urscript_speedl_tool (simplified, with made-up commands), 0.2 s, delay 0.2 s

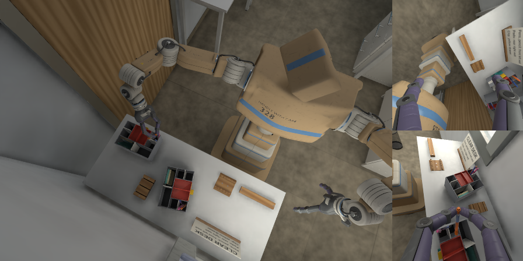R -188 1008 307, 32 76 -57, -68 -24 -69, 1, tips 0 -8 145, 0 10 146. L 444 932 23, -20 96 20, -79 -3 -61, 126, tips 0 75 146, 0 -74 147. Base. Camera 1316, 0 95 30, 100 0 0

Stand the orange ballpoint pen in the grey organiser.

right: speedl(in_tool([-0.151, 0.013, -0.033, -0.33, 0.66, 0.79]), a=5)
right: rq_move(255)
right: set_thumb([0.000, 0.000, 0.000])
right: set_index([0.000, 0.000, 0.000])
left: speedl(in_tool([-0.002, 0.000, 0.000, 0.00, 0.00, 0.00]), a=5)
left: rq_move(0)
left: set_thumb([0.000, 0.000, 0.000])
left: set_index([0.000, 0.000, 0.000])
set_base([0.000, 0.000, 0.00])
